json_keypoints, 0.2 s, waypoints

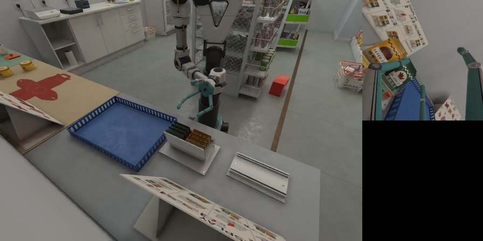R 526 -36 189, 96 -29 0, -24 -79 56, 133, tips 0 -49 199, 95 55 195, -52 30 199. Base. Camera 1068 83 617, -71 -21 -68, -26 97 -3
{"arm": {"points": [410.6, -1.2, 189.6, 543.8, 24.9, 146.7, 507.2, -96.7, 232.2], "thumb": [0.0, -49.0, 199.4], "index": [95.1, 54.7, 194.6], "middle": [-52.0, 30.2, 199.5]}, "base": [0.0, 0.0, 0.000]}

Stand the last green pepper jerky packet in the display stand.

{"arm": {"points": [411.9, -1.1, 191.0, 544.9, 25.2, 147.6, 508.3, -97.9, 231.1], "thumb": [0.0, -68.0, 199.4], "index": [72.1, 41.7, 199.6], "middle": [-58.6, 33.7, 199.5]}, "base": [0.0, -0.2, 0.000]}
